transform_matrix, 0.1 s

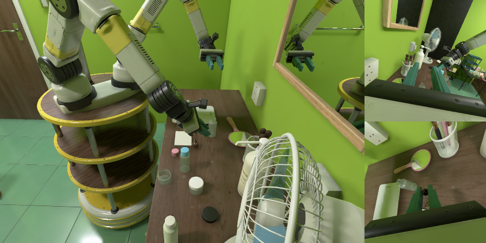R 632 142 114, 10 66 -75, 80 -50 -33, 15. L 477 377 272, 78 -61 -13, -60 -79 6, 34. Camera 1012 -341 573, -60 57 -56, 68 73 1
right matrix: 0.591 0.801 0.095 0.632 0.566 -0.496 0.658 0.142 0.575 -0.335 -0.747 0.114; gripper: 0.015
left matrix: 0.135 -0.605 0.785 0.477 -0.033 -0.795 -0.606 0.377 0.990 0.057 -0.127 0.272; gripper: 0.034

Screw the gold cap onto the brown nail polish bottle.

right matrix: 0.787 0.612 0.074 0.616 0.343 -0.534 0.773 0.138 0.512 -0.583 -0.630 0.133; gripper: 0.010
left matrix: 0.193 -0.659 0.727 0.482 -0.007 -0.742 -0.671 0.336 0.981 0.124 -0.148 0.263
